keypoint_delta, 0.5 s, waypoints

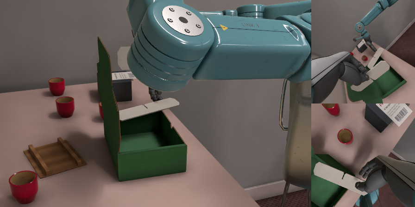R 6 427 1072, 11 59 -80, -17 81 57, 23, tips 15 28 124, 22 66 126, 4 66 125. L -13 217 830, -2 99 -12, 27 -11 -96, 0, tips 16 -40 124, 22 -51 126, 4 -53 126. Base. Camera 525, 0 39 92, 100 0 0

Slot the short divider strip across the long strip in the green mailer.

R511538528486426475496447456t500499500i500501500m500500500 L500500500t505474488i497520490m501509495
